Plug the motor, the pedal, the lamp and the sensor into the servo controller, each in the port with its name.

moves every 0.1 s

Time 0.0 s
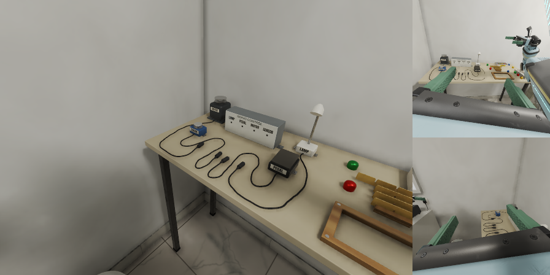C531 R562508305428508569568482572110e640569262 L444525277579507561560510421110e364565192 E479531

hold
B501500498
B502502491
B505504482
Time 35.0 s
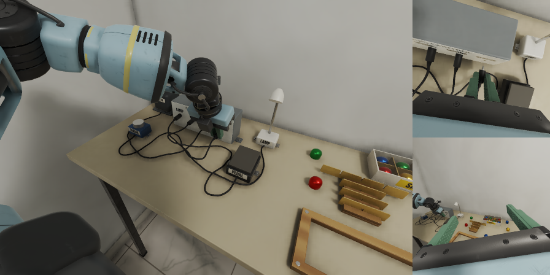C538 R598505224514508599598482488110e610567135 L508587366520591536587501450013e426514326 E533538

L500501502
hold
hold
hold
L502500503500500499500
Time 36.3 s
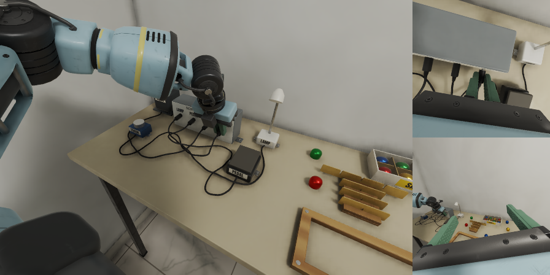C538 R598505224514507599598482488110e610567136 L511587371521592534586499450013e430516328 E533538

L505500511
L504500509
hold
hold
L502501504
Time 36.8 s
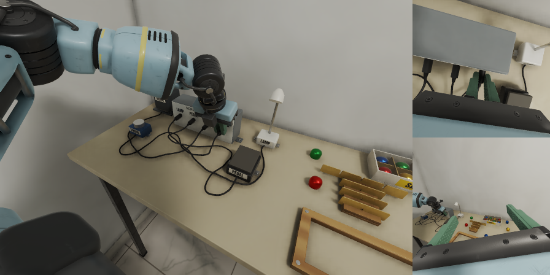C538 R598505224514507599598482488110e610567136 L511587371520592534586499450013e430516328 E533538

L499501499
hold
L499501498
hold
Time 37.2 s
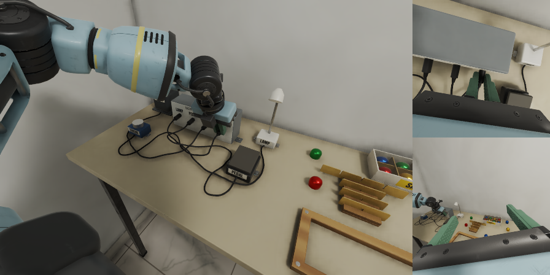C538 R598505224514508599598482488110e610566135 L511587370522591536586499450013e428515327 E533538

hold
L500500500500500500500
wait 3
L499500500500500500510
hold
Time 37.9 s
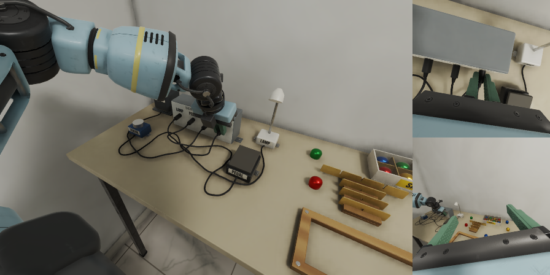C538 R598505224514508599598482488110e610566135 L511587370522591536586499450013e428516327 E533538

hold
hold
L500499499
L498493495
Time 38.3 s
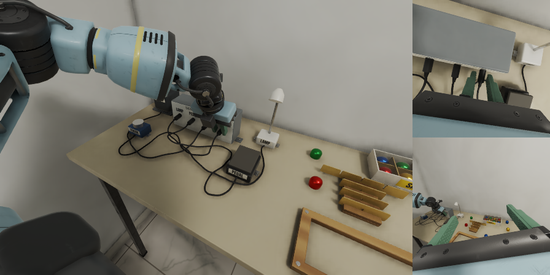C538 R598505224514508599598482488110e610566135 L510587370522591536586499450023e428515327 E533538

L494486491499500501527
L485478488
L475472487
L465473488499499500500
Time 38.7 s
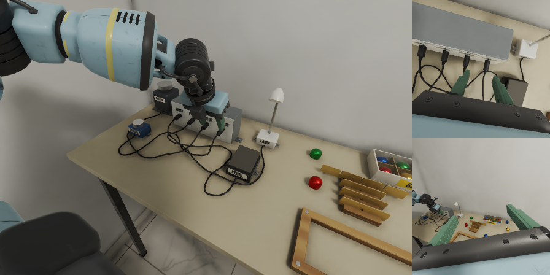C538 R598505224514508599598482488110e610567135 L502577365521591536586499450050e420511324 E533538

L459478490499499501500
L456481492499500501500e457506486
L456481493498500501500e457510485
L454481493498500501500e459513484
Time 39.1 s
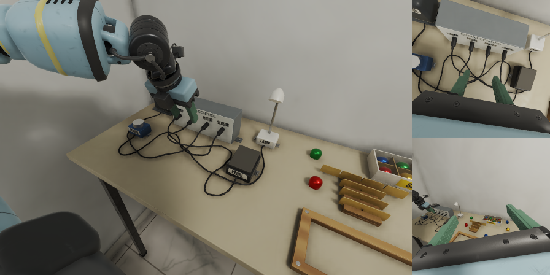C538 R598505224514508599598482488110e610567135 L483568361520592534587499450050e402513318 E533538

L455482493499500502500e462515483
L457483493499500502500
L460484494
L469487496499500501500
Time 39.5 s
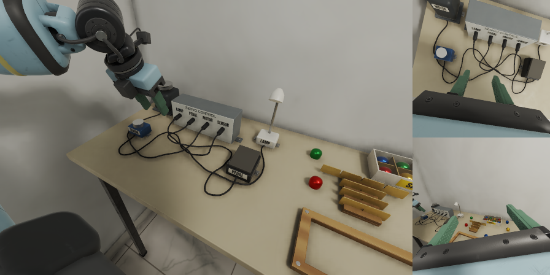C538 R598505224514508599598482488110e610566135 L465561358519593533587500450050e386520310 E533538

L478491497
L489496498499500501500
hold
hold
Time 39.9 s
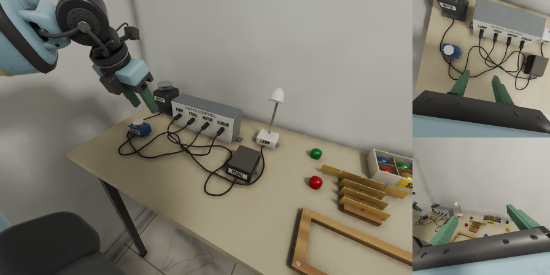C538 R598505224514508599598482488110e610566135 L461559357518593532587500450050e382523308 E533538

hold
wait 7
L500499500
hold
hold
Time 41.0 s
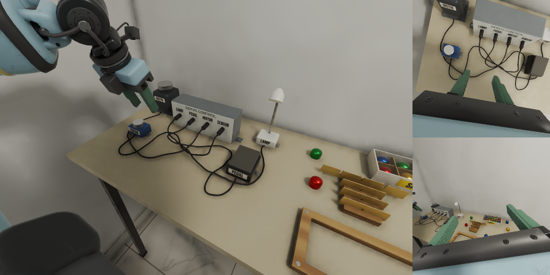C538 R598505224514508599598482488110e610566135 L461559357518593532587500450050e382523308 E533538

hold
hold
hold
hold
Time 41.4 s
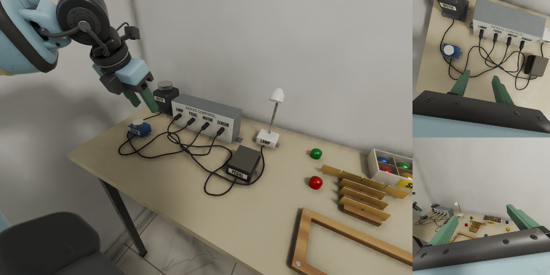C538 R598505224514508599598482488110e610566135 L461559357518593532587500450050e382523308 E533538

done
